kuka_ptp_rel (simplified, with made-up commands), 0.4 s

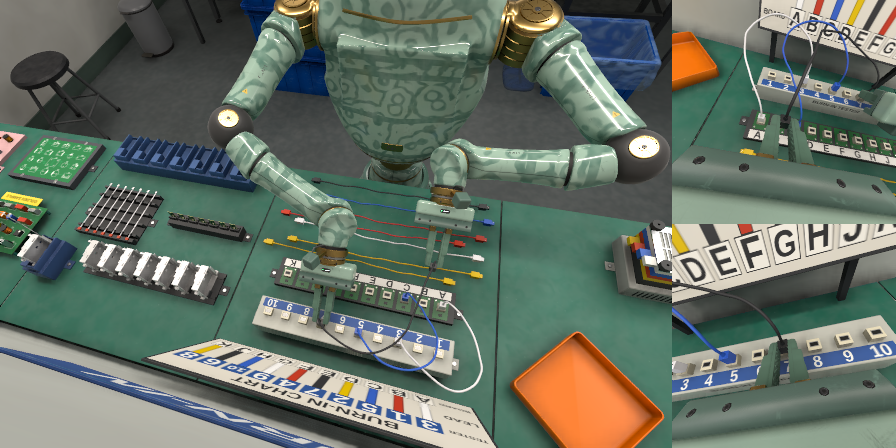R joints 87 17 -110 87 41 -74 121, 636 -60 88, 82 1 -57, 2 -100 0, 13. L joints 85 42 -106 133 47 -106 135, 480 148 139, 81 0 -58, 1 -100 1, 13. Torso joints 343. Base. Camera 812 87 818, -47 -21 -86, -26 96 -9

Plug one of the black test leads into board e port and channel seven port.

R: PTP_REL {A1 0.11, A2 0.07, A3 0.38, A4 0.64, A5 -0.53, A6 -1.07, A7 0.51}
R: GRIP(27.6)
L: PTP_REL {A1 -0.09, A2 0.04, A3 -0.07, A4 0.06, A5 -0.14, A6 -0.03, A7 0.08}
L: GRIP(0.0)
